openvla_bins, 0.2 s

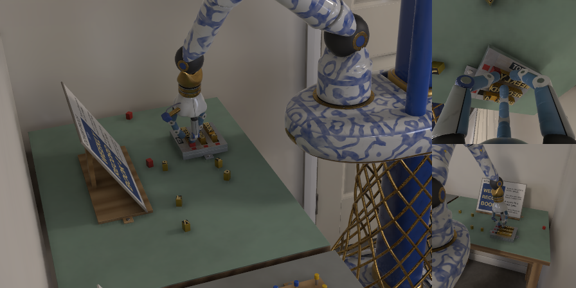R -72 -25 1943, -2 76 65, -32 -62 71, 23, tips 0 -17 145, 18 10 147, -18 11 147. Base. Camera 990, -5 -87 -50

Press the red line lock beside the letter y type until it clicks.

128 122 124 128 128 128 47 128 126 129 128 128 128 128 128 128 128 128 128
